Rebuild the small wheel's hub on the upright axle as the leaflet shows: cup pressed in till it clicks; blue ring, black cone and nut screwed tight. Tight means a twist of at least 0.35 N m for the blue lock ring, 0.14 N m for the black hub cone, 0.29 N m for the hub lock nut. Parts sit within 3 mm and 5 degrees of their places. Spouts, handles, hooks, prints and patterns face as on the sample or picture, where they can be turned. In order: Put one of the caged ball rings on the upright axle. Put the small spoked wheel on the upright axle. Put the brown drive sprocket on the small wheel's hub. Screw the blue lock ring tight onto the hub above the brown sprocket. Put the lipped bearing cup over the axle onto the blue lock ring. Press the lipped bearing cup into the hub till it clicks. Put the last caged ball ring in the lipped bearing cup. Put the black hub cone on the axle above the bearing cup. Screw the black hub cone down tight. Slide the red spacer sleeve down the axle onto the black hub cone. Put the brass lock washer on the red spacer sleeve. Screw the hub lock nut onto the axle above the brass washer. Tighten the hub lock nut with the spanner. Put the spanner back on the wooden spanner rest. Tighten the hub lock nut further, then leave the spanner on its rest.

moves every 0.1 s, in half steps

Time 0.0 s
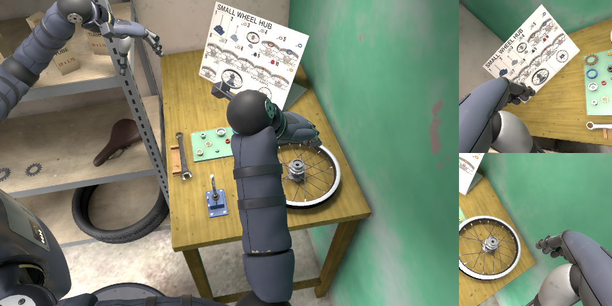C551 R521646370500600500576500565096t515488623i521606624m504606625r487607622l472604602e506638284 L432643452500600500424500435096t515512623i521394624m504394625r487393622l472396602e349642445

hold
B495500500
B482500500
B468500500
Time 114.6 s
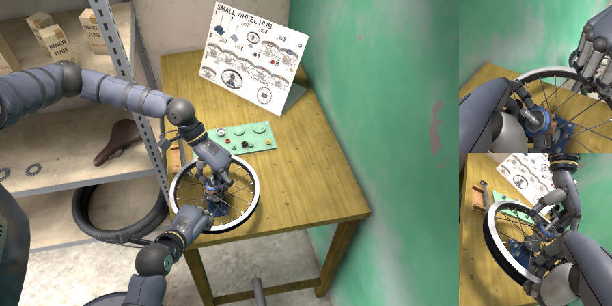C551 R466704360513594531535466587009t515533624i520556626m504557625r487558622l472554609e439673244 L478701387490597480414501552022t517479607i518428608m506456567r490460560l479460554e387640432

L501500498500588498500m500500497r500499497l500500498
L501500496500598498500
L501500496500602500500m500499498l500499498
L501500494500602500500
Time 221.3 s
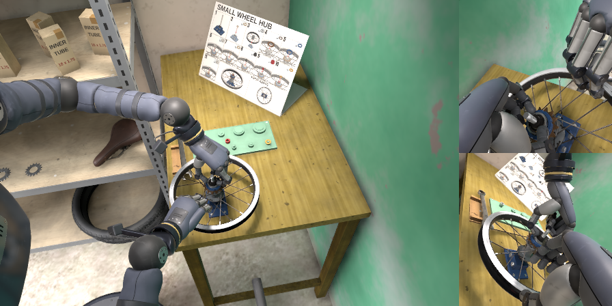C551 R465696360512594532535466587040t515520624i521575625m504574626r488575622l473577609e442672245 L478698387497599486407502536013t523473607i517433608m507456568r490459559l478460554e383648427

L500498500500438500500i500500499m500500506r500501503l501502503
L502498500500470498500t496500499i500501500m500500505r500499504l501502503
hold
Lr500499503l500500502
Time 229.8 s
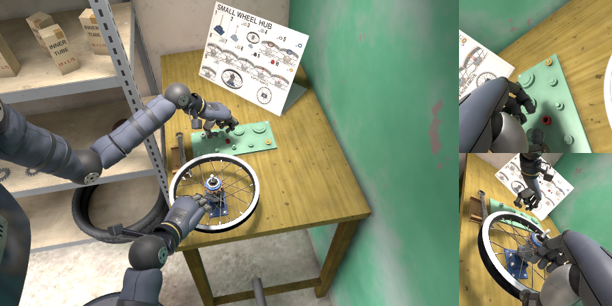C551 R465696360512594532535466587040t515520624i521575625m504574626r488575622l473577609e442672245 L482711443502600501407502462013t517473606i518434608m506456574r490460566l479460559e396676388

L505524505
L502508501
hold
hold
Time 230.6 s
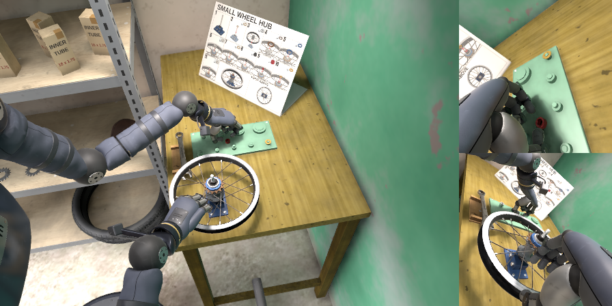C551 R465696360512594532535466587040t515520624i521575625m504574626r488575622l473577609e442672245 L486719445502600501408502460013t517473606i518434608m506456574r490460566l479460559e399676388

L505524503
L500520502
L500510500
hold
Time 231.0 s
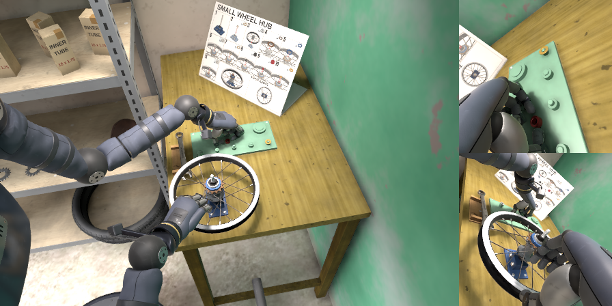C551 R465696360512594532535466587040t515520624i521575625m504574626r488575622l473577609e442672245 L486722445502600501408502460013t517473606i518434608m506456574r490460566l479460559e400675388

hold
L500500498t500496500i500504500
Lt500495500i500505500
L500500500i500505500
Li501505500
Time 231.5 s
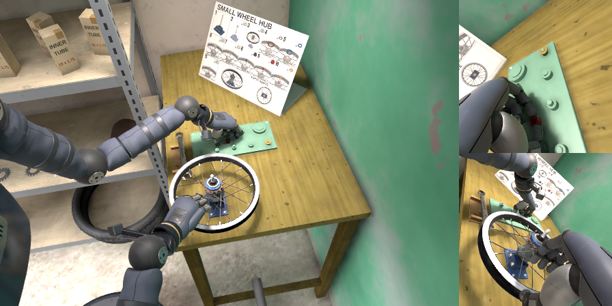C551 R465695360512594532535466587040t515520624i521575625m504574626r488575622l473577609e442672245 L486723445502600501408502460006t517468606i518439608m506456574r490460566l479460559e400675388

Lt500498500i501505500
Lt500498500i501505500
Lt500500499i500502498
Lt501496497i501504496m500500497r500500497l500500498
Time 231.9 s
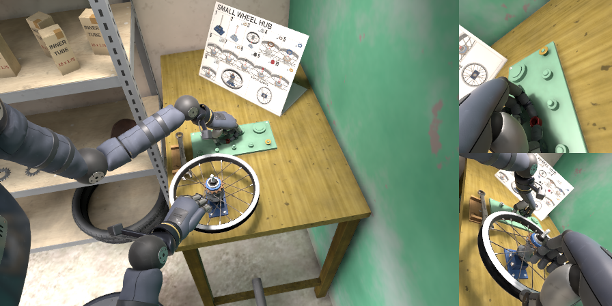C551 R465695360512594532535466587040t515520624i521575625m504574626r488575622l473577609e442672245 L486722445502600501408502460004t517468606i518442608m506456574r490460566l479460559e400675388

Lt501492496i501507495
Lm500500497r500500497l501500497
Lt501492496i502510496m500500497r500500497
Lm500500497r500500497l501499498
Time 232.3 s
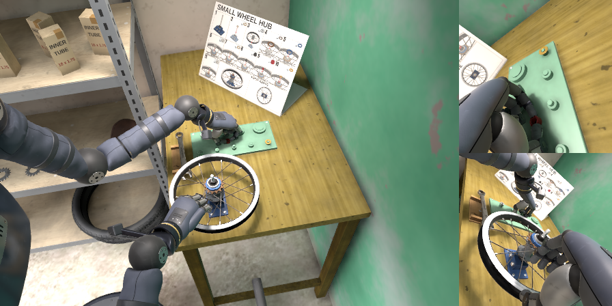C551 R465695360512594532535466587040t515520624i521575625m504574626r488575622l473577609e442672245 L486723445502600501408502460003t518467606i519441608m507456570r490460562l479460556e400675388

Lm500500497r500500497l500500498
Lm500500497r500500497l500500498
hold
L500496498m500500497r500499497l500499498
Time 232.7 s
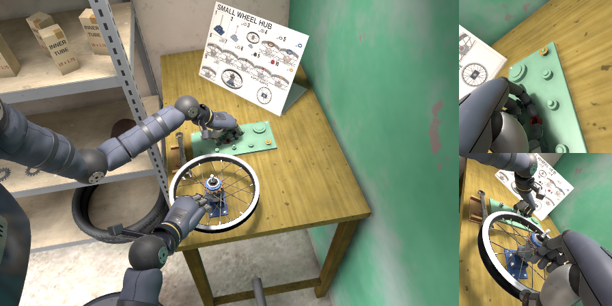C551 R465695360512594532535466587040t515520624i521575625m504574626r488575622l473577609e442672245 L486722445502600501408502460003t518467606i520442608m507456566r490460559l479460553e400675388

L497472488
L496446472500498500500
L494434446m500499498r499499499l500499499
L490434420e471514474
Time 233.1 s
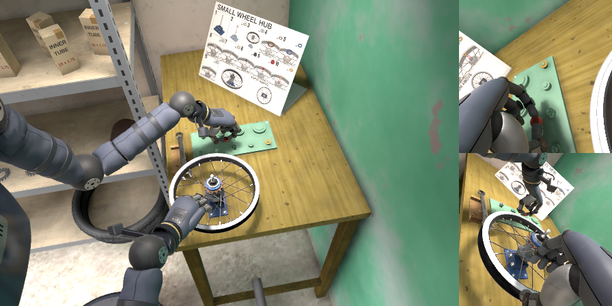C551 R465696360512594532535466587040t515520624i521575625m504574626r488575622l473577609e442672245 L485711436502600502409503459003t518467606i520442608m507456563r490459557l478459552e397677384

L488436411e466512477
L487438409r500498499e466508487
L489444406e467506499
L488448404e473504500
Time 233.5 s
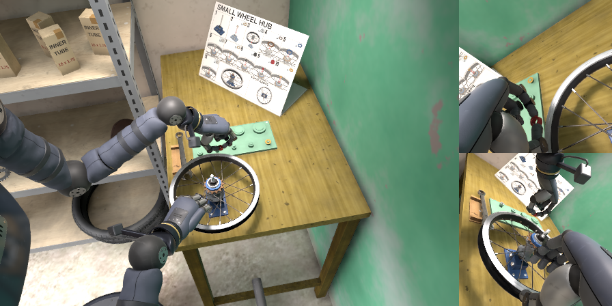C551 R465696360512594532535466587040t515520624i521575625m504574626r488575622l473577609e442672245 L482698416502600502409503459003t518467606i520442608m507455563r490457556l478458551e390679381

L488452402498498500500e481502498
L489456400e489502496
L488462404e497504488
L489470416e500500500
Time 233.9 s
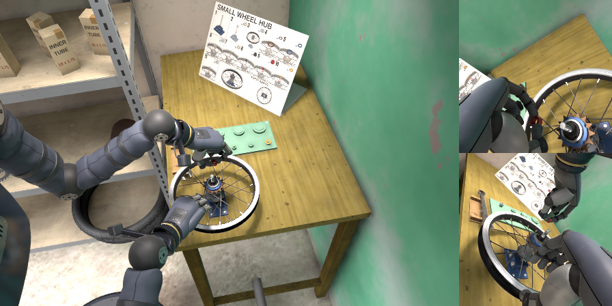C551 R465696360512594532535466587040t515520624i521575625m504574626r488575622l473577609e442672245 L479688395502600502409503458003t518467606i520442608m507455563r490457556l478458551e387680380

L492486440500500500500e499498504
L496500464
L498504482
hold
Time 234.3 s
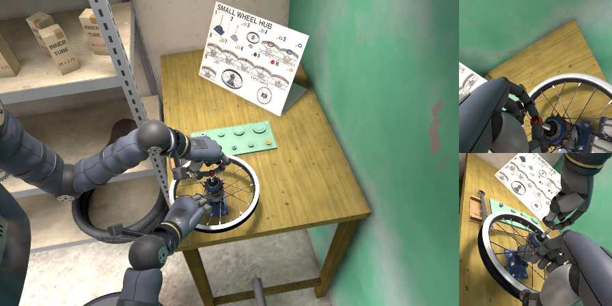C551 R465695360512594532535466587040t515520624i521575625m504574626r488575622l473577609e442672245 L478688387502600502409503458003t518467606i520442608m507455563r490457556l478458551e386680379

hold
hold
L499504502497500503500
L499510504493500506500
L499512502495500503500
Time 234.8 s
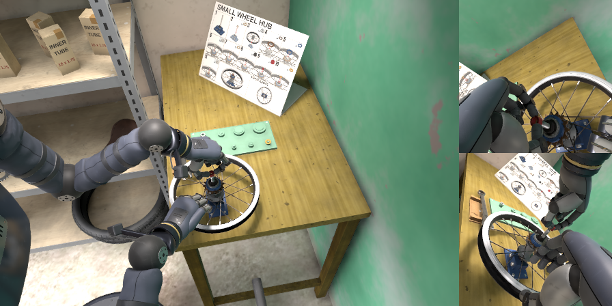C551 R465695360512594532535466587040t515520624i521575625m504574626r488575622l473577609e442672245 L478689388500600499409500458003t518467606i520442608m507455563r490457556l478458551e386680379

L500512502
L500510500
hold
hold
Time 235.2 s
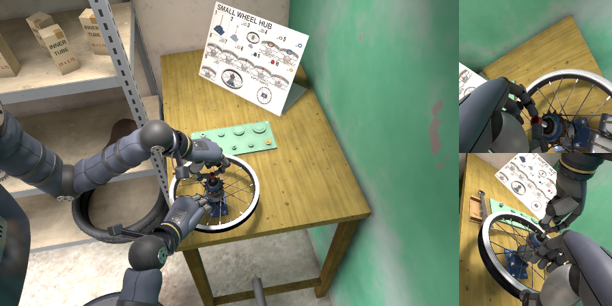C551 R465695360512594532535466587040t515520624i521575625m504574626r488575622l473577609e442672245 L478691388500600498409499458003t519467606i520442608m507455563r490457556l478458551e385680379

hold
L500510500
L500520500
L500520502
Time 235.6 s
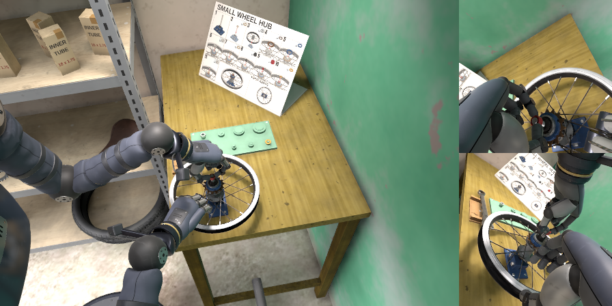C551 R465695360512594532535466587040t515520624i521575625m504574626r488575622l473577609e442672245 L478693388500600498409499458003t519467606i520442608m507455563r490457556l478458551e384681379

L500514502
L500508502
hold
hold
hold
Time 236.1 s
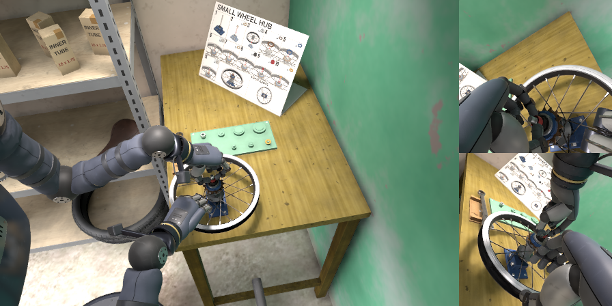C551 R465695360512594532535466587040t515520624i521575625m504574626r488575622l473577609e442672245 L478695388500600499409499458003t519467606i520442608m507455563r490457556l478458551e383681378

Lt500496498i500505497
Lt499500500i500501500
Lt500502500i500499500
Lt500503501i500497500
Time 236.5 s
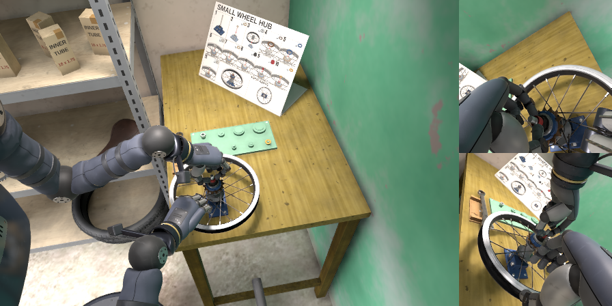C551 R465695360512594532535466587040t515520624i521575625m504574626r488575622l473577609e442672245 L478695388500600499409500458005t519468607i519441609m507455563r490457556l478458551e383681378

Lt500504500i500496500
Lt499508501i499491500m500501503r500501502l500501501
Lt499505499m500501506r500503503l500500503
Li498495499m500500506r500501505l501502505
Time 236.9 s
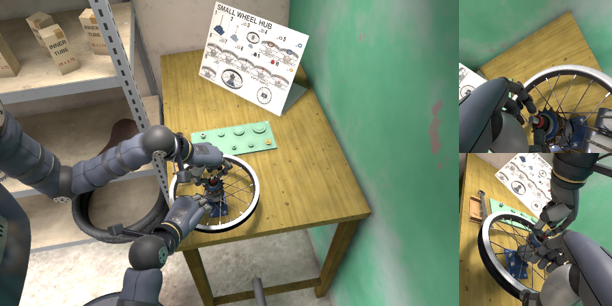C551 R465696360512594532535466587040t515520624i521575625m504574626r488575622l473577609e442672245 L478695388500600499409499458016t518475607i519433608m507456566r490458558l478459552e383681378

Lt499500499m500500506r500501503l500501503
Lm500500505r500500502l501502504
Lm500500504r500500502
L500498500r500500502l501501503
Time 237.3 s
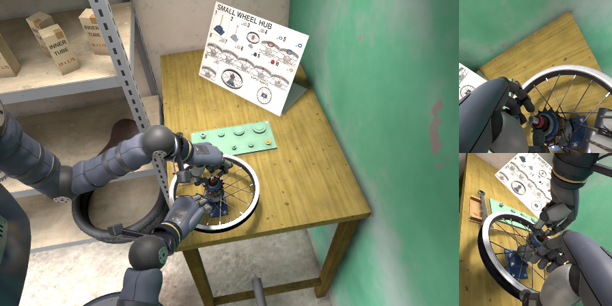C551 R465695360512594532535466587040t515520624i521575625m504574626r488575622l473577609e442672245 L478695388500600498409499458016t517475606i517431608m507456573r490459562l479461557e383681378

L498490511r500500502
L497478530r500500502
L508482552498504500500r500500502
L532500568498506499500r500500502l500500501
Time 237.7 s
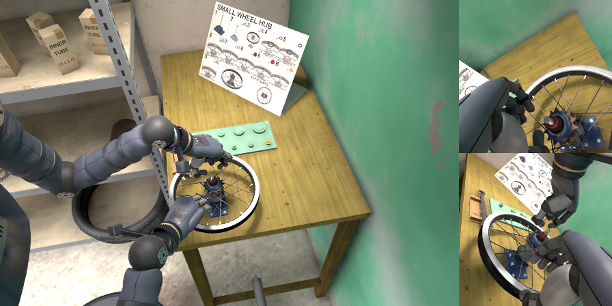C551 R465695360512594532535466587040t515520624i521575625m504574626r488575622l473577609e442672245 L479692394500600498409499459016t517475606i517431608m507456574r490459564l479461559e385680382

L551518577498506499500
L557524577500506498500
L556526575499508496500
L556526573499508496500
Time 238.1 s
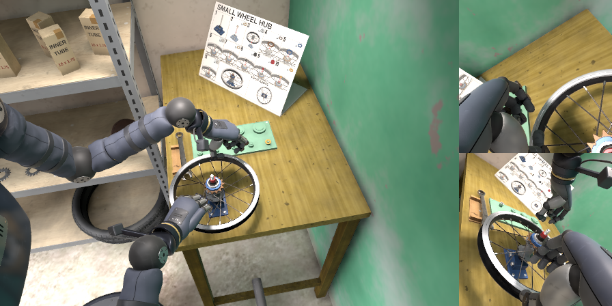C551 R465696360512594532535466587040t515520624i521575625m504574626r488575622l473577609e442672245 L491697411501600496407500464016t517475606i517431608m507456574r490459566l479461560e393676391

L556526573499506496500
L558528575499506496500
L558528575499508496500
L558526573499508496500
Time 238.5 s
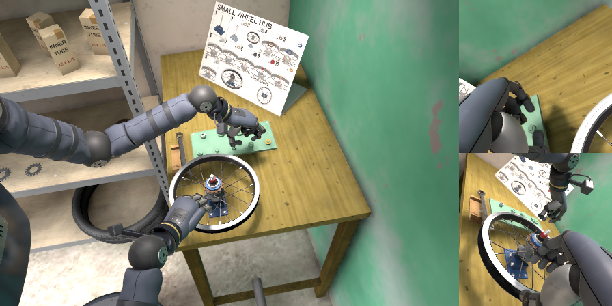C551 R465696360512594532535466587040t515520624i521575625m504574626r488575622l473577609e442672245 L503703427503600495405501469016t517475606i517431608m507456574r490459566l479461560e405669398

L554528565500506498500
L546530555501504498500
L534532539501504498500
L523532519
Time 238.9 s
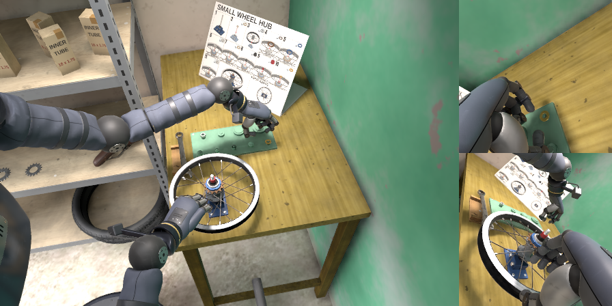C551 R465696360512594532535466587040t515520624i521575625m504574626r488575622l473577609e442672245 L513709440504600494404502473016t517475606i517431608m507456574r490459566l479461560e417661403

L512524506
L504512499
hold
hold
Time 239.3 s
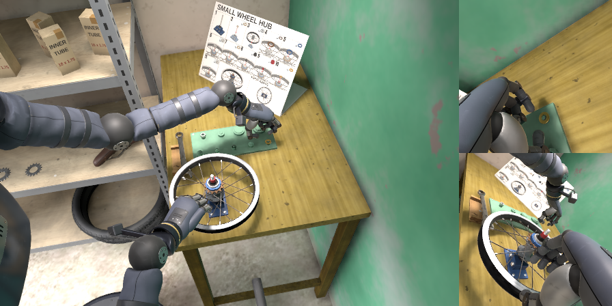C551 R465695360512594532535466587040t515520624i521575625m504574626r488575622l473577609e442672245 L515712440504600494404502473016t517475606i517431608m507456574r490459566l479461560e419659402

L511512502
L522524505
L521528503
L515528503
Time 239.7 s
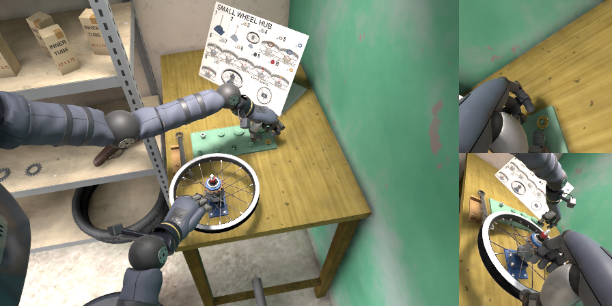C551 R465696360512594532535466587040t515520624i521575625m504574626r488575622l473577609e442672245 L518716441504600494404502473016t517475606i517431608m507456574r490459566l479461560e424656402

L506526501
L502520500
L500512500
hold
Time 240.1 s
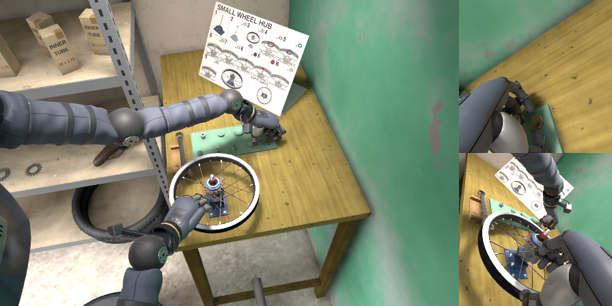C551 R465695360512594532535466587040t515520624i521575625m504574626r488575622l473577609e442672245 L519721441504600494404502473016t517475606i517431608m507456574r490459566l479461560e427654401

hold
hold
Lt500496500i500504500
Lt500495500i500505500
Li501505500
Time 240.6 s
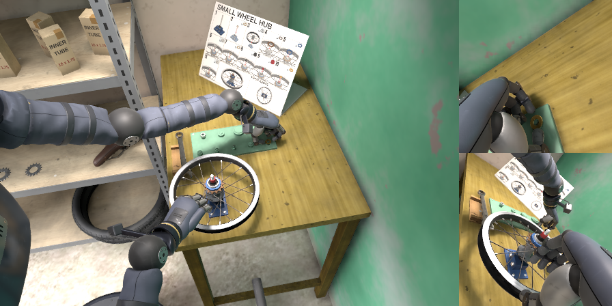C551 R465695360512594532535466587040t515520624i521575625m504574626r488575622l473577609e442672245 L519721441504600494404502473012t517472606i517434608m507456574r490459566l479461560e427654401

Li501505500
Li501505500
Lt500498500i500505500
Lt501501500i500501500
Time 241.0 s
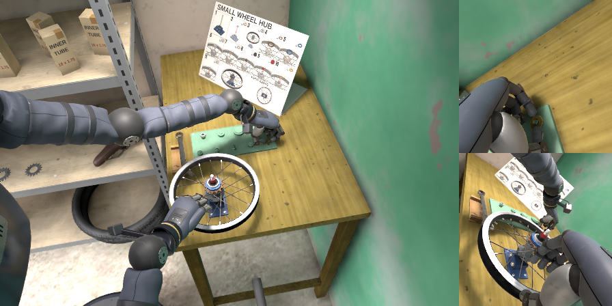C551 R465695360512594532535466587040t515520624i521575625m504574626r488575622l473577609e442672245 L519721441504600494404502473008t517470606i518439608m507456574r490459566l479461560e427654401

Lt501498499i500502499m500500499l500499499
Lt501496498i501504498m500500497r500500497l501500497
Lt500497498i500503498l501500497
Lt500496498i501504498m500500497r500500497
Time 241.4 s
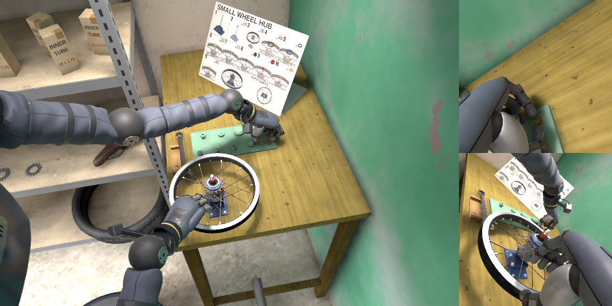C551 R465695360512594532535466587040t515520624i521575625m504574626r488575622l473577609e442672245 L519721441504600494404502473006t518469606i518440608m507456571r490459563l479461557e427654401

Lt500497499i501505498m500500497r500500497l500499498
Lt500497499m500500497
Lr500499498l500499498
hold
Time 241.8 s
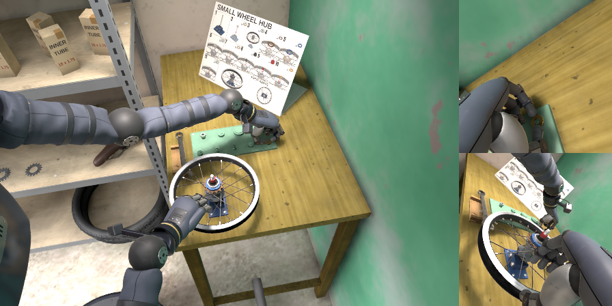C551 R465695360512594532535466587040t515520624i521575625m504574626r488575622l473577609e442672245 L519721441504600494404502473006t518469607i518439608m507456568r490459561l479460555e427654401

L500498498
L494476491
L485452479500498500500
L467442456500496500500
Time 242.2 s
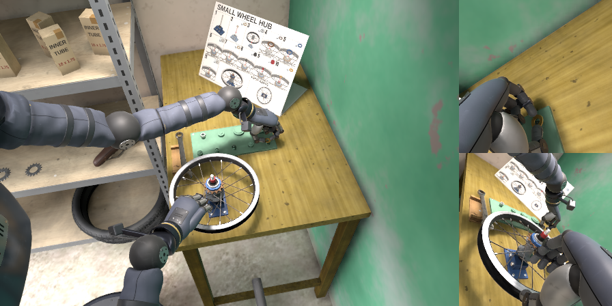C551 R465696360512594532535466587040t515520624i521575625m504574626r488575622l473577609e442672245 L518716439504600495404502472006t518468606i518439608m507456568r490459560l479460554e422658401

L453444437500494500500t500496498i501507497m500500498r499499498l500499499
L446448428500494500500t500495497i501509496l500499498
L446448426498494500500
L444450425498494500500t500494497i502509495m500499498r500499498l500500498
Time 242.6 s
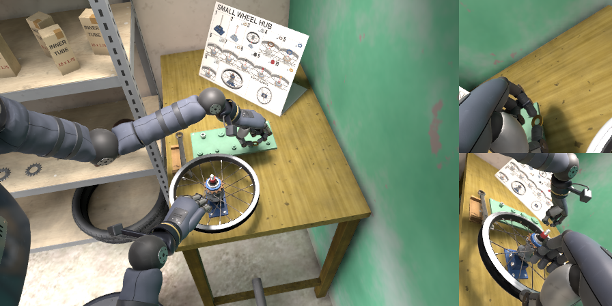C551 R465695360512594532535466587040t515520624i521575625m504574626r488575622l473577609e442672245 L507704425505600495405503468005t518468606i518439609m507456566r490458558l478459553e406669397

L443454423498494500500
L441458421498494500500
L440460419500494502500m500500498r500500499l500499499e458526460
L440464419500494502500
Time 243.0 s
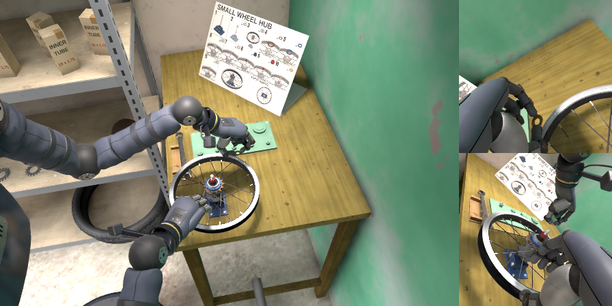C551 R465695360512594532535466587040t515520624i521575625m504574626r488575622l473577609e442672245 L494694408505600496407503463006t517468606i518439609m507455564r490457557l478459551e395676390

L442468419498494500500
L446474424498494500500
L452478433500494502500
L464490453
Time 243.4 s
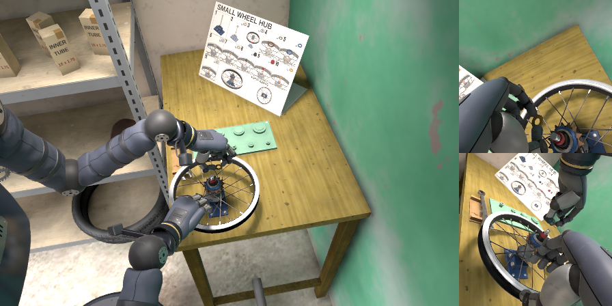C551 R465695360512594532535466587040t515520624i521575625m504574626r488575622l473577609e442672245 L481688391506600496409504458006t517468606i518439609m507455563r490457556l478458551e387680382

L479504470499498502500
L491506486
L499504494
hold
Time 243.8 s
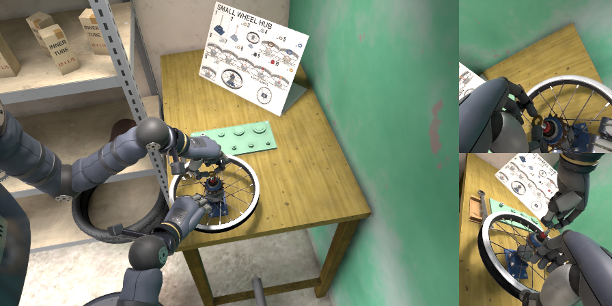C551 R465695360512594532535466587040t515520624i521575625m504574626r488575622l473577609e442672245 L478688387505600495410502457006t517468606i518439609m507455563r490457556l478458551e384680379

hold
L498502500506500501500
L499502502515500501500
L499504502517500502500
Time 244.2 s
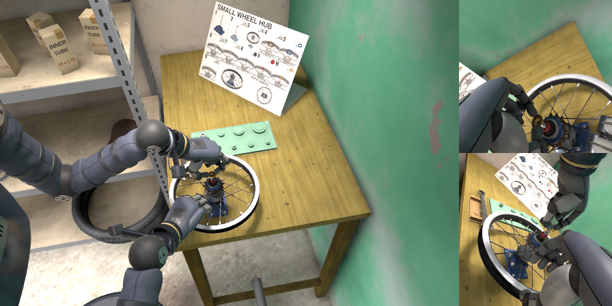C551 R465695360512594532535466587040t515520624i521575625m504574626r488575622l473577609e442672245 L478689388504600501410504458006t517468606i518439609m507455563r490457556l478458551e384680379

L498506500515500501500
L498510500508500500500
L498512500504500501500
L500510502
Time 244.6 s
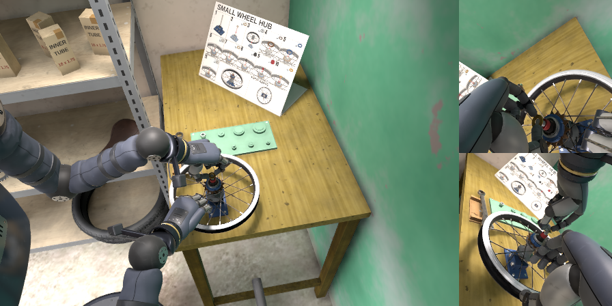C551 R465695360512594532535466587040t515520624i521575625m504574626r488575622l473577609e442672245 L478690388504600508409507458006t518468606i518439609m507455563r490457556l478458551e383680379

hold
hold
hold
L498506500
L498512500
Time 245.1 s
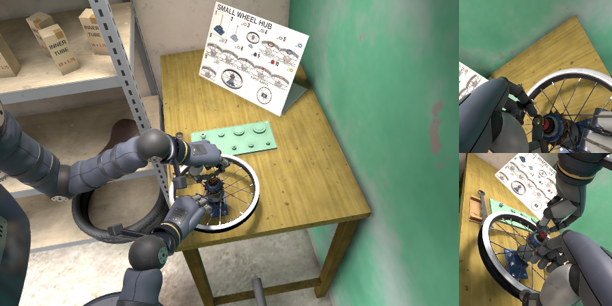C551 R465695360512594532535466587040t515520624i521575625m504574626r488575622l473577609e442672245 L478692388503600508409507458006t518468607i518440609m507455563r490457556l478458551e382681379

L500510502
L500504502
hold
hold
Lt500497499i501505498
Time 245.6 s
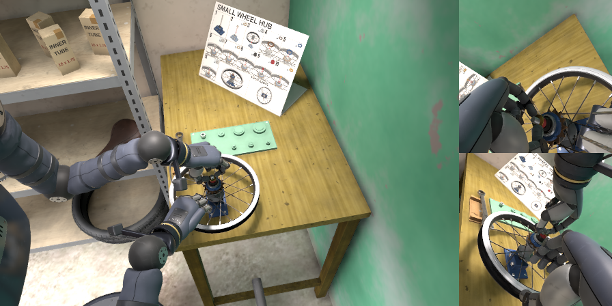C551 R465695360512594532535466587040t515520624i521575625m504574626r488575622l473577609e442672245 L478693388503600508409507458006t518468607i518440609m507455563r490457556l478458551e382681379

Lt500499500i500501500
Lt500502500i500498500
L500500500t500503500i500497500
Lt500505501i500495500
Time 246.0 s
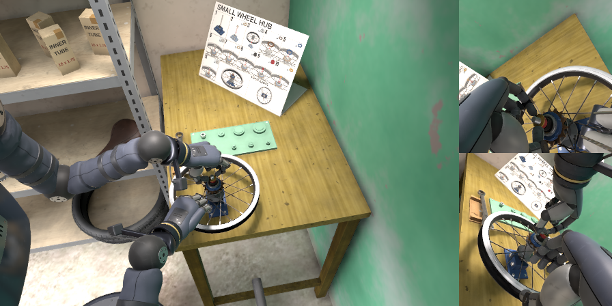C551 R465696360512594532535466587040t515520624i521575625m504574626r488575622l473577609e442672245 L478693388503600508409507458009t518471607i518437609m507455563r490457556l478458551e382681379

Lt499503500i499495500m500501505r500501504l500500502
Li499496499m500502507l501502505
Li499498499m500501508r500503504l501503505
Lm500500506r500501505l501502505
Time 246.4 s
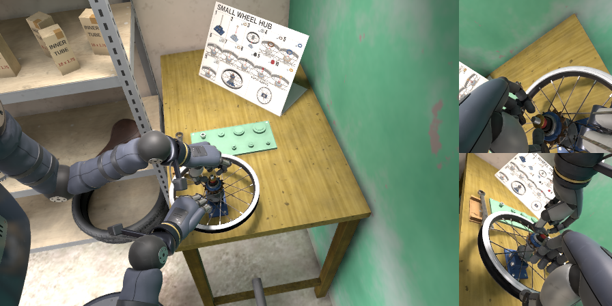C551 R465695360512594532535466587040t515520624i521575625m504574626r488575622l473577609e442672245 L478693388503600508409507458013t517473607i517433608m507457571r490460561l478461556e382681379

Lm499499504r500501505l500500503
L495492513r500499503l500500502
L486478536500498500500m500500502r500500502l500500502
L478484563500494500500m500500501
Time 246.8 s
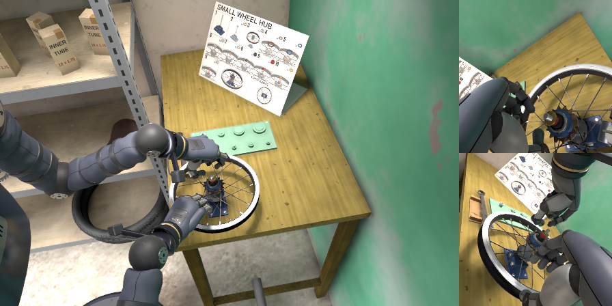C551 R465695360512594532535466587040t515520624i521575625m504574626r488575622l473577609e442672245 L476690394504600508410507457013t517473607i517433608m506456574r490460565l478461559e381680381

L472506584498490500500i500501500
L472524599496488501500
L472532601496488499500
L472534599496488499500
